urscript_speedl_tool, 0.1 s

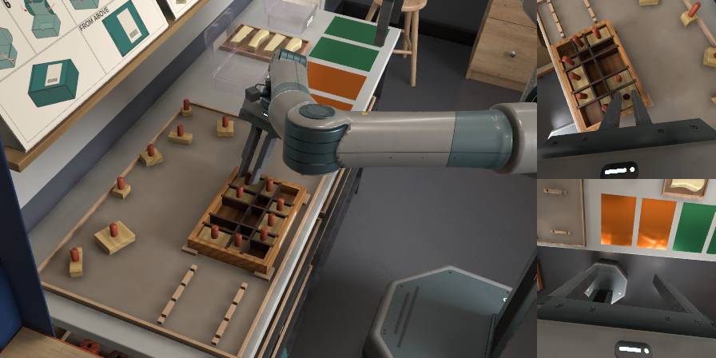R 358 692 1378, 0 100 0, 41 0 91, 128. L 28 893 1013, -26 91 -33, -79 0 62, 23. Base. Camera 953, 5 66 75, 100 -8 0

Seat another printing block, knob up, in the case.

speedl(in_tool([0.000, 0.000, 0.000, 0.00, 0.00, 0.00]), a=5) # right
rq_move(0) # right
speedl(in_tool([0.006, 0.000, -0.009, 0.00, 0.00, 0.00]), a=5) # left
rq_move(198) # left
set_base([0.000, 0.000, 0.00])
